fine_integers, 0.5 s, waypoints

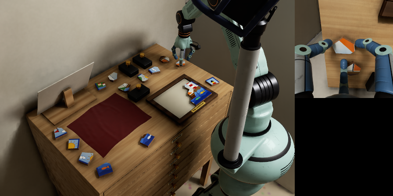R 495 -190 37, -1 0 -100, 43 90 0, 55, tips 0 -36 147, 31 18 147, -30 18 147. Base. Camera -338 895 1027, 52 -51 -69, -70 -71 0
49508,-18969,3694,-6872,-30553,6,5488,0,-3570,14686,3066,1768,14669,-3048,1768,14670,0,0,0

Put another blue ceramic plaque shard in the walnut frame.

49553,-19008,1863,-6867,-30566,6,5514,0,-3578,14684,3022,1809,14663,-3005,1803,14667,-13,-11,-2
